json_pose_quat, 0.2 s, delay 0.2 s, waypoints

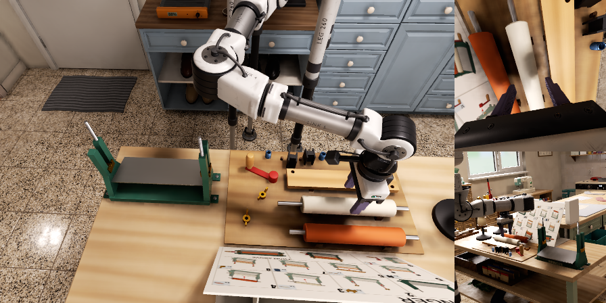R 619 357 80, 0 -1 -100, -94 -33 0, 60. Base. Camera 1031 214 707, -55 -25 -80, -38 92 -2
{"arm": {"position": [0.619, 0.357, 0.080], "rotation": [0.002, 0.816, -0.579, 0.001], "gripper": 0.060}, "base": [0.000, 0.000, 0.000]}

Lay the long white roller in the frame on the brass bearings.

{"arm": {"position": [0.620, 0.357, 0.064], "rotation": [0.002, 0.817, -0.577, 0.003]}}
